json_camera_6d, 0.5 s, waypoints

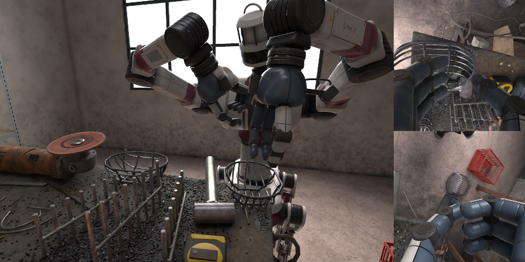R 102 -29 573, 53 73 43, 76 -64 15, 0, tips 0 0 145, 23 11 109, 0 12 108, -23 11 109. L 130 40 400, -12 98 14, -7 13 -99, 30, tips 0 25 145, 23 -23 147, 0 -23 147, -23 -23 147. Camera 266, -1 -96 -28
{"right": {"position": [0.102, -0.029, 0.573], "rotation": [-0.382, -0.251, 0.889, 0.758, -0.636, 0.146], "gripper": 0.000, "thumb": [0.000, 0.000, 0.145], "index": [0.023, 0.011, 0.109], "middle": [0.000, 0.012, 0.108], "ring": [-0.023, 0.011, 0.109]}, "left": {"position": [0.130, 0.040, 0.400], "rotation": [0.991, 0.124, -0.051, -0.068, 0.133, -0.989], "gripper": 0.030, "thumb": [0.000, 0.025, 0.145], "index": [0.023, -0.023, 0.147], "middle": [0.000, -0.023, 0.147], "ring": [-0.023, -0.023, 0.147]}}

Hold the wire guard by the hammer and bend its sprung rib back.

{"right": {"position": [0.092, -0.002, 0.522], "rotation": [-0.383, -0.260, 0.886, 0.761, -0.633, 0.143], "gripper": 0.000, "thumb": [0.000, 0.000, 0.145], "index": [0.023, 0.011, 0.109], "middle": [0.000, 0.012, 0.108], "ring": [-0.023, 0.011, 0.109]}, "left": {"position": [0.105, 0.098, 0.381], "rotation": [0.991, 0.124, -0.047, -0.069, 0.180, -0.981], "gripper": 0.030, "thumb": [0.000, 0.024, 0.144], "index": [0.023, -0.023, 0.146], "middle": [0.000, -0.023, 0.146], "ring": [-0.023, -0.023, 0.146]}}
